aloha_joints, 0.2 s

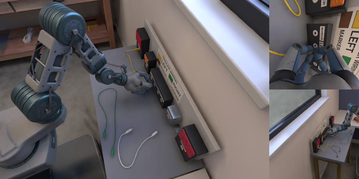R joints -18 -8 38 136 36 -37 91, 675 88 866, 81 -13 -58, 29 -76 58, 9, tips 0 -18 157, 11 0 154, 0 10 154, -17 0 156. Torso joints 589. Base. Camera 410 -312 1556, 23 49 -84, 91 -41 0
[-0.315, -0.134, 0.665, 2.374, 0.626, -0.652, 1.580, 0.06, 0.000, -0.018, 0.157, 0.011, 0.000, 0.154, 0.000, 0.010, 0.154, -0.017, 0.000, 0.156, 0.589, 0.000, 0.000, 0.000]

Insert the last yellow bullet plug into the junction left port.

[-0.283, -0.158, 0.653, 2.325, 0.560, -0.576, 1.510, 0.00, 0.000, -0.007, 0.151, 0.001, 0.000, 0.148, 0.000, 0.000, 0.148, -0.001, 0.000, 0.148, 0.589, 0.000, 0.000, 0.000]
